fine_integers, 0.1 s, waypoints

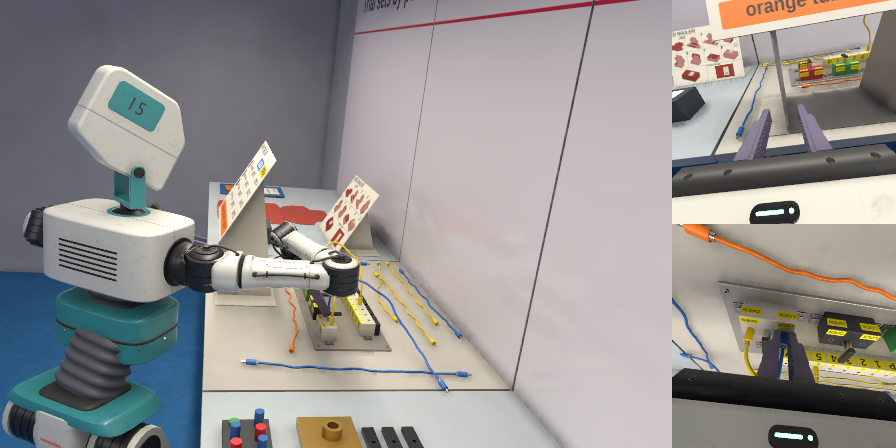R 429 -406 70, 29 -45 -85, 84 54 0, 13. L 670 167 92, 52 -82 -24, -84 -54 0, 44. Base. Camera -1083 -949 752, 91 33 -25, 36 -93 11
42920,-40631,7020,12629,23010,-3604,1251,67030,16747,9194,18390,-10049,14383,4371,0,0,0

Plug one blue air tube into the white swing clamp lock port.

42913,-40616,7206,12662,23066,-3555,42,66984,16788,9214,18423,-10168,14298,4287,-16,6,-2
